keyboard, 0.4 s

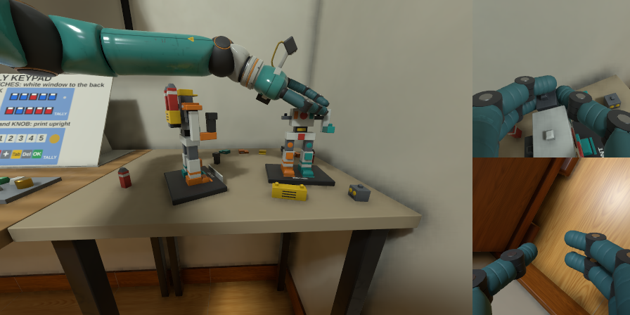R 171 664 -373, -17 78 -60, -57 42 71, 25, tips 0 -22 145, 12 21 147, -12 21 147. L 179 -2 355, 90 43 -10, -24 30 -92, 5, tips 0 12 144, 12 -3 143, -12 -17 147. Base. Head 16 17. Camera 939, 0 29 96, 100 0 0

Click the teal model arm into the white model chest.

L> r3 x5 thumb 0 2 1 middle 0 1 -1
